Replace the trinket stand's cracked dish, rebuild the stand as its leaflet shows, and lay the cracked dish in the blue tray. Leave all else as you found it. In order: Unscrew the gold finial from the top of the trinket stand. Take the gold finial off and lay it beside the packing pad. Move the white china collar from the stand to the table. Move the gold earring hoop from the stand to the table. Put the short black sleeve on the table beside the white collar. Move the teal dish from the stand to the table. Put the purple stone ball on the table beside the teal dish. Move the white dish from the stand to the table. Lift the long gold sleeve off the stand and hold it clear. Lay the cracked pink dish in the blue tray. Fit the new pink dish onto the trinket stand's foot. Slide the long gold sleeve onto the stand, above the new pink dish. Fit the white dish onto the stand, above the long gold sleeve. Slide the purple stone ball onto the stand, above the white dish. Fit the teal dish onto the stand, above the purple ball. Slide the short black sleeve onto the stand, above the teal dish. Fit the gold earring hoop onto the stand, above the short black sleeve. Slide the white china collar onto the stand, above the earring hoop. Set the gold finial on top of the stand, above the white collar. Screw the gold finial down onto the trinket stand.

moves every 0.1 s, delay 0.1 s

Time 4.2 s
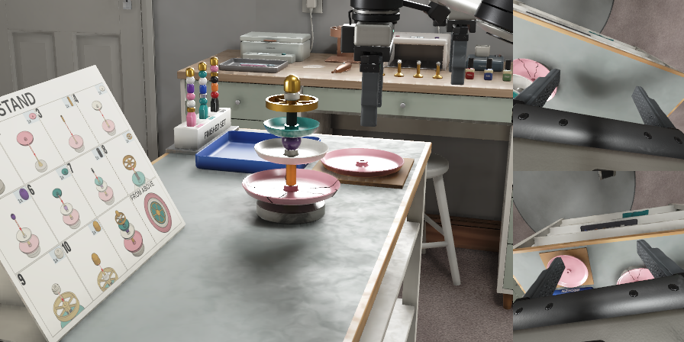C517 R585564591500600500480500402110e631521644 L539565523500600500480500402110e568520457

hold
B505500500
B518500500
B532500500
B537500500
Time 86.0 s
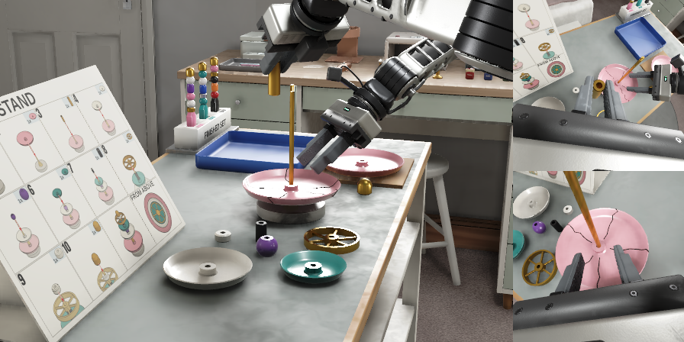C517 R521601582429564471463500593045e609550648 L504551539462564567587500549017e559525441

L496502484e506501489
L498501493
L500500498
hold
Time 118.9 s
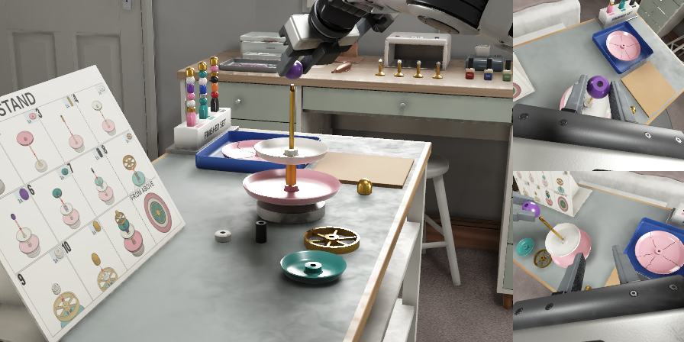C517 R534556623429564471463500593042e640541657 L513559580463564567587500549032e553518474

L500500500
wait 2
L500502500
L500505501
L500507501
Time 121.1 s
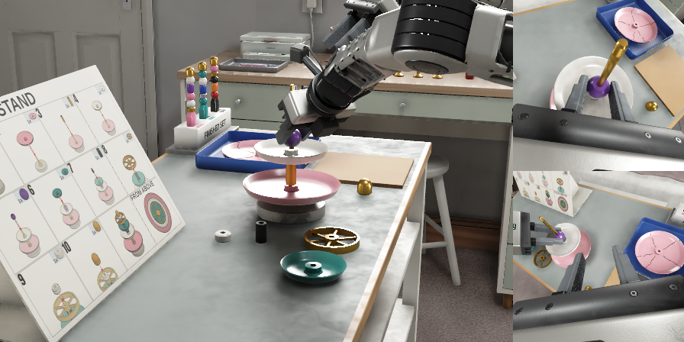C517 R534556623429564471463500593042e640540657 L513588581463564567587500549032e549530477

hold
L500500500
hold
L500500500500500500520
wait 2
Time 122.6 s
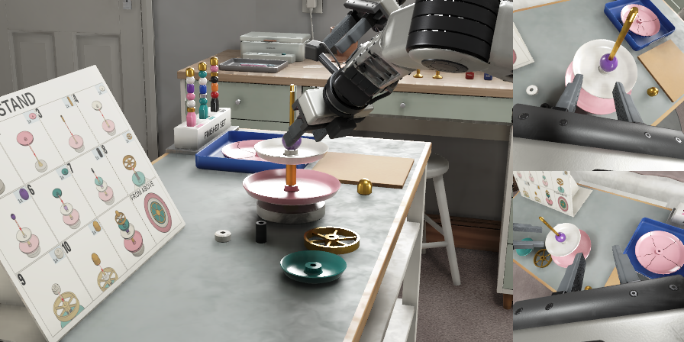C517 R534556622429564471463500593042e640540657 L518585564460564565585500552046e551527461

L507517453500495500500e511514457
L506517452500496500500e514515459
L506518453499496499500e517514459
L506517453500495499500e521514459
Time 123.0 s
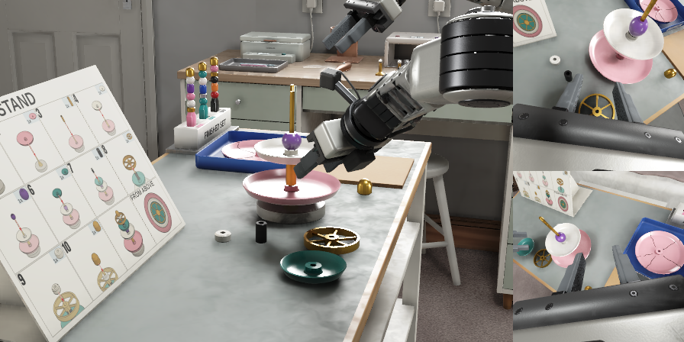C517 R534556623429564471463500593042e640540657 L521592543455564563581500558046e556533442

L507518453500495500500e524514461
L507517453500495500500e528516462
L506517454499496500500e531520464
L505519460499496500500
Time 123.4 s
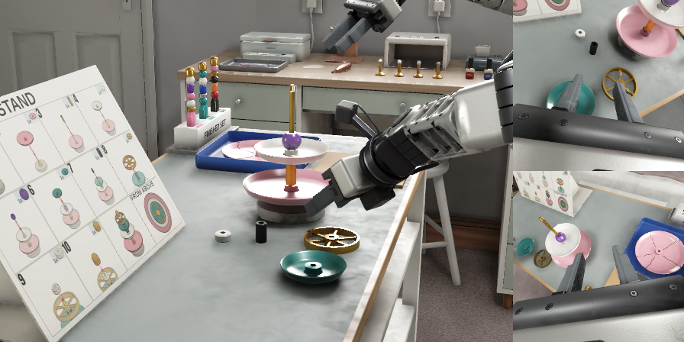C517 R534556623429564471463500593042e640540657 L524600523451564559577500564046e566540424

L502521468500496500500
Re499500500 L500520483e512516490
L497516495
L498509501
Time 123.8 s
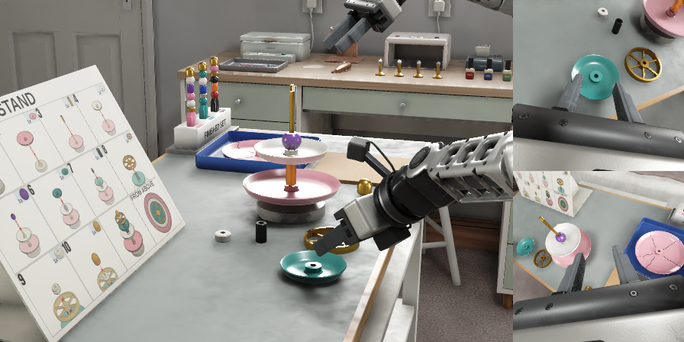C517 R534556622429564471463500593042e640540657 L525608509448564556573500568046e576547415

hold
hold
hold
L495506506
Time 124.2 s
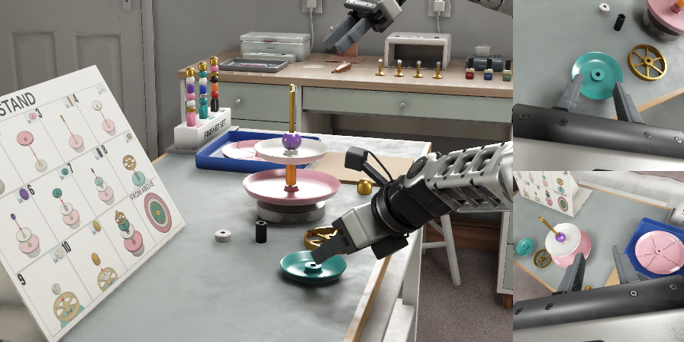C517 R534556622429564471463500593042e640540657 L524610509448564556573500568046e576549415

L490512511
L488516513
L488515512
L491510509
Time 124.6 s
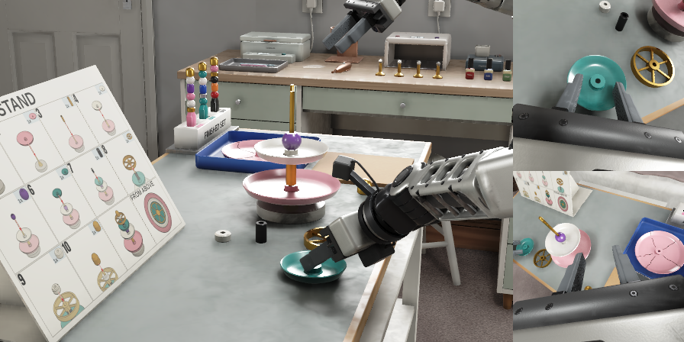C517 R534556623429564471463500593042e640540657 L521615513448564556574500568046e571551419

L495506506
hold
hold
L500500499500500500466
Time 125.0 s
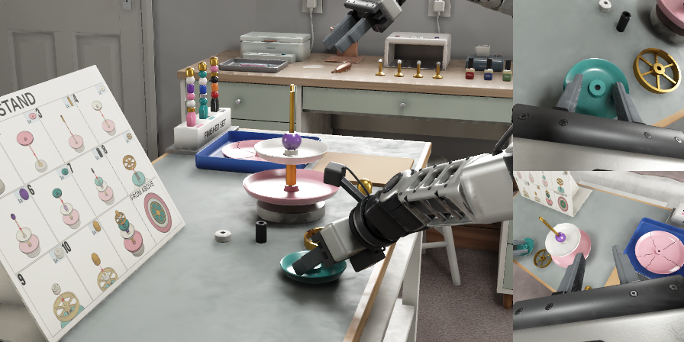C517 R534556623429564471463500593042e640540657 L518618516448564556574500568046e568554422

hold
L500500500
hold
L500498500
L500488500
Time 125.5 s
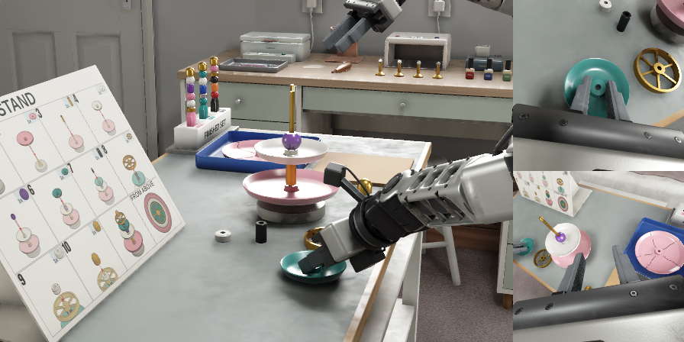C517 R534556623429564471463500593042e640540657 L518618516448564556574500568023e568554422

L500475502
L499463510500501500500
L498456520500502500500
L498455530500503500500
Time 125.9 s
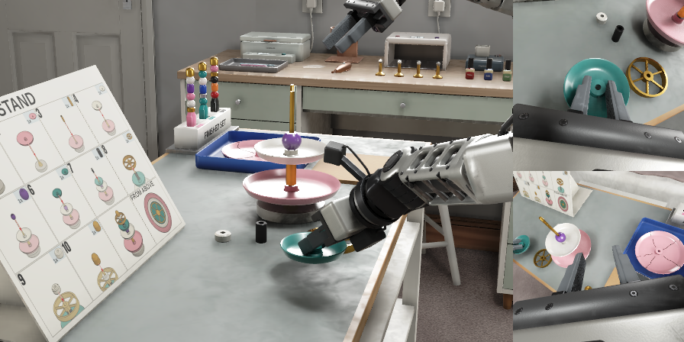C517 R534556622429564471463500593042e640540657 L518608518448564557574500568023e568549422

L498459535500503500500e482474524
L497461537500503500500
L496460537500503500500
L496460537500503500500
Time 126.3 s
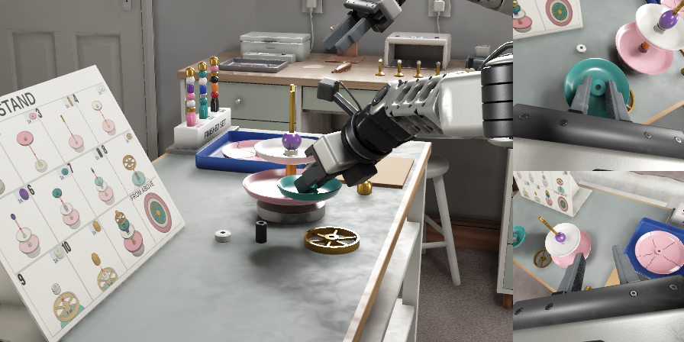C517 R534556623429564471463500593042e640540657 L517590532451564559577500564023e561538431

L497461537500503501500e489475531
L497461537500503501500e491476532
L497460537501503500500e493478532
L497462539501504500500e494480533
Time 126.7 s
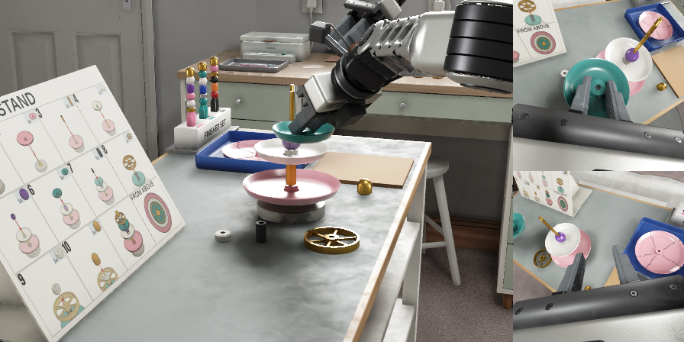C517 R534556623429564471463500593042e640541657 L516573548453564561579501561023e556527445

L497464541500504500500
L497471544500505500500
L496478546501506501500
L496490541501506501500
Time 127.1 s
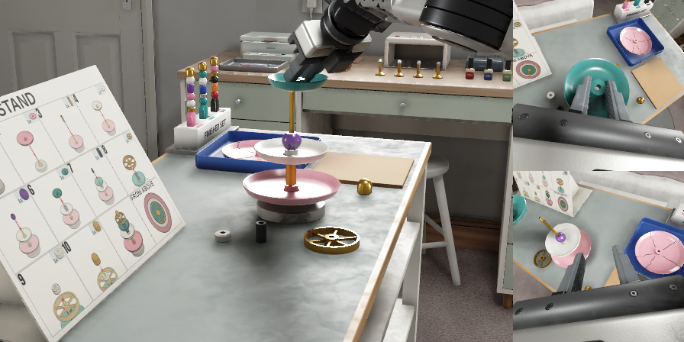C517 R534556623429564471463500593042e640540657 L515558566458565564583500555023e554520461

L497500533500505500500
L498509519
L499513507
L500509500
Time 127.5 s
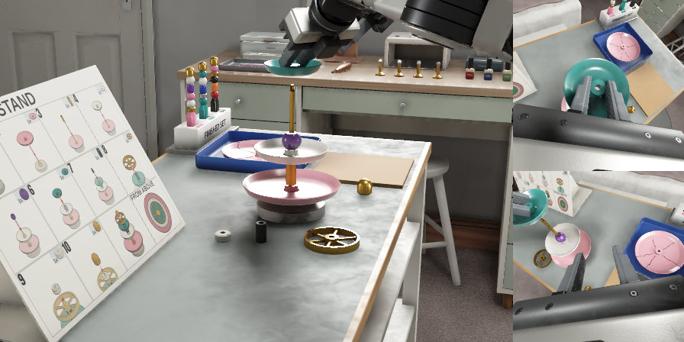C517 R534556623429564471463500593042e640540657 L513557580462565566587500549023e552522474

hold
hold
L500500500
L500501500
L500503500
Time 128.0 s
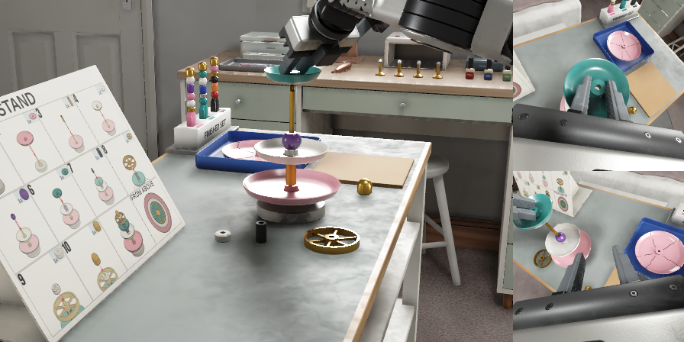C517 R534556623429564471463500593042e640540657 L513559580462564566587500550023e551523474

L500505500
L500506500
L500506500
L500505500
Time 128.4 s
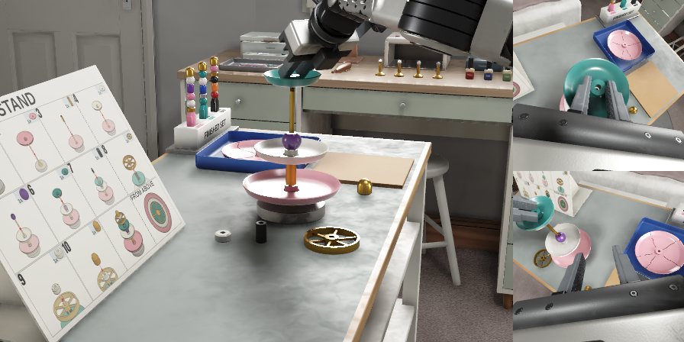C517 R534556623429564471463500593042e640540657 L513561580462564566587500550023e551524474

L500504500
L500503500
hold
hold
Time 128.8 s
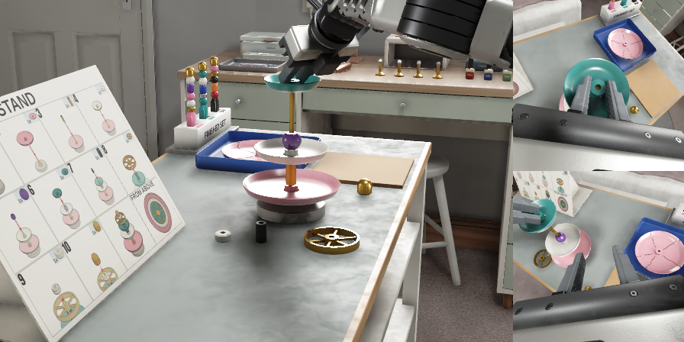C517 R534556623429564471463500593042e640540657 L513563580462564566587500550023e551525474

hold
L500507500e500500500
L500517500e499504500
L500528500e497511500
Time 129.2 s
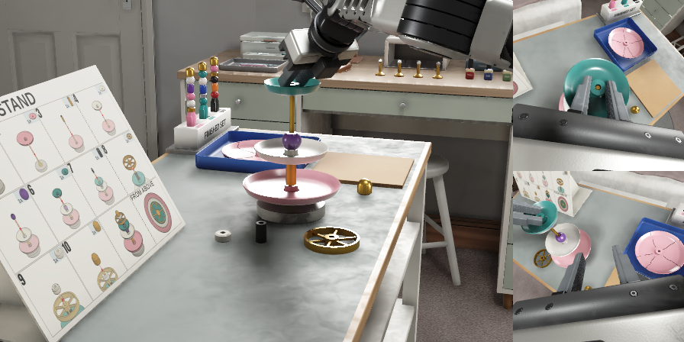C517 R534556623429564471463500593042e640540657 L513565580462564566587500550023e551525474

L500534500e496515501
L500531500e497513501
L500524500
L500516500
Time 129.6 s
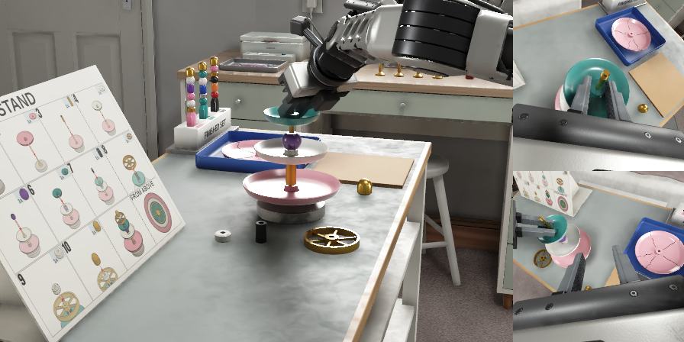C517 R534556622429564471463500593042e640541657 L513578580462564566587500550023e549530474

L500509500
L500504500
hold
hold
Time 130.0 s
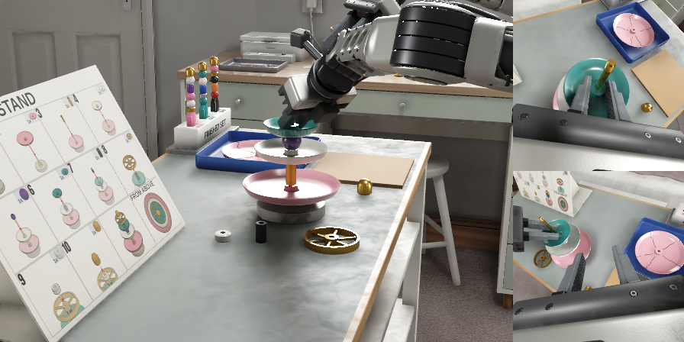C517 R534556623429564471463500593042e640541657 L513582581462564566587500550023e549532475

L500500500500500500519
hold
hold
hold
L502496496
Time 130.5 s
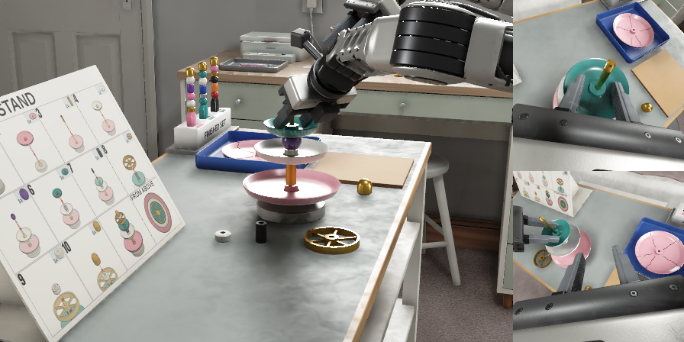C517 R534556622429564471463500593042e640541657 L513582581462564567587500550042e549532475

L506488489
L506480478500499500500
L502477465500496500497
L496489457500494500500e507490463
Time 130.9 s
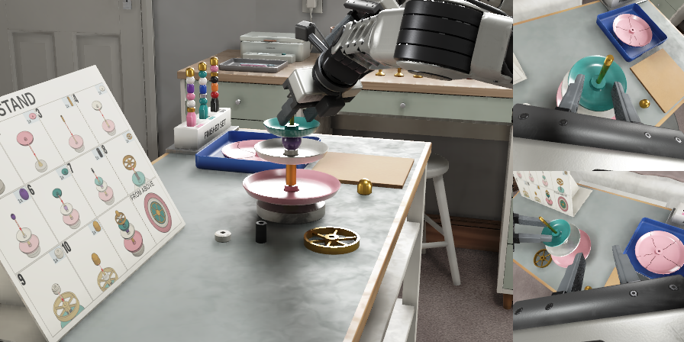C517 R534556623429564471463500593042e640541657 L515577576461564566587500550042e550530469

L491511457500493500500e506501465
L489529460500493500500
L490538464500494500500
L491540466500495500500
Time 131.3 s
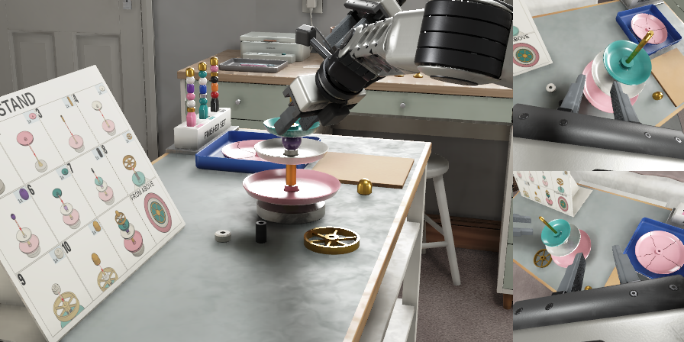C517 R534556623429564471463500593042e640541657 L512580557455564562581500559039e552530454

L491541467500496500500
L491541471500496500500e504524483
L492540477500496499500
L493533486
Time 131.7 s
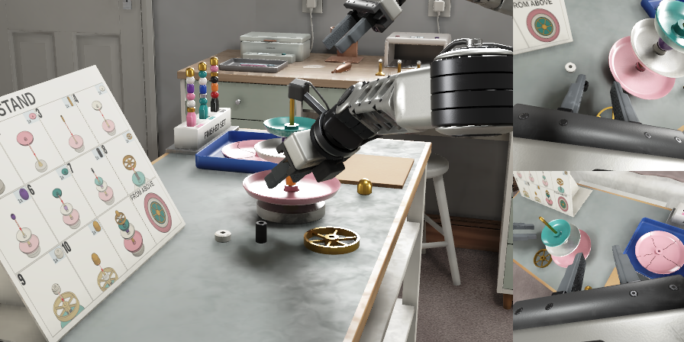C517 R534556622429564471463500593042e640541657 L508597543451564559577500564039e554541444

L494524495
L497514501
hold
hold
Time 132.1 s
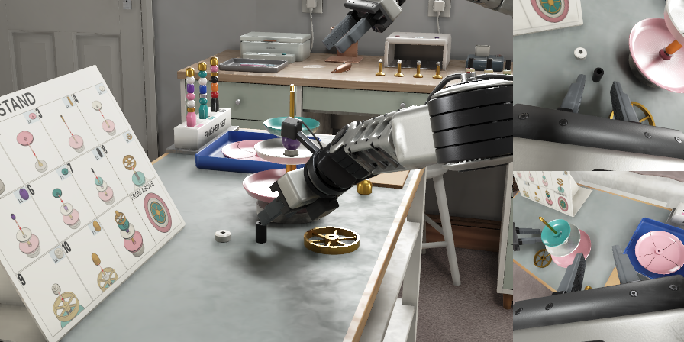C517 R534556622429564471463500593042e640541657 L506608540450564558576499565039e554549443

hold
hold
L495506505
L490512511
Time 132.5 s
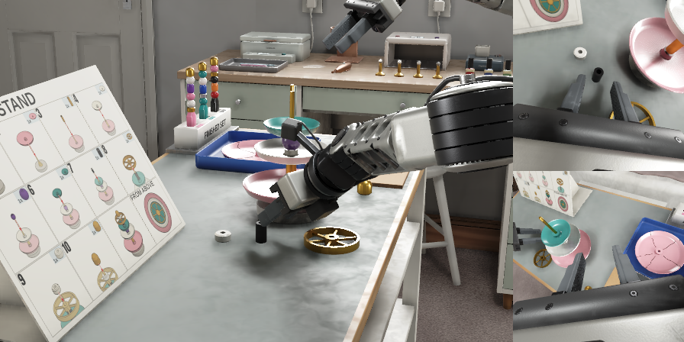C517 R534556623429564471463500593042e640541657 L506609540450564558576500565039e554549444

L488516514
L489515513e494507518
L492510509
L495506505
